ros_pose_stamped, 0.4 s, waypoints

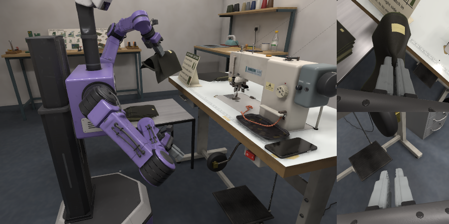R 392 -163 560, 68 -36 -64, -47 -88 0, 13. L 387 184 994, 52 37 -77, 58 -81 0, 8. Base. Camera 139 -959 1127, 22 90 -38, 97 -25 -1
right_pose: {position: {x: 0.3917, y: -0.1627, z: 0.5602}, orientation: {x: 0.880, y: -0.218, z: 0.409, w: 0.103}}
right_gripper: {position: 0.0129}
left_pose: {position: {x: 0.3867, y: 0.1841, z: 0.9937}, orientation: {x: -0.895, y: -0.286, z: -0.326, w: 0.104}}
left_gripper: {position: 0.0079}
base: {forward: 0.0000, left: 0.0000, turn_left: 0.000}

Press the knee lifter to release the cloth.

right_pose: {position: {x: 0.3915, y: -0.1624, z: 0.5594}, orientation: {x: 0.882, y: -0.213, z: 0.408, w: 0.103}}
left_pose: {position: {x: 0.3864, y: 0.1844, z: 0.9936}, orientation: {x: -0.895, y: -0.286, z: -0.326, w: 0.104}}
left_gripper: {position: 0.0058}
base: {forward: -0.0039, left: 0.0000, turn_left: 0.000}
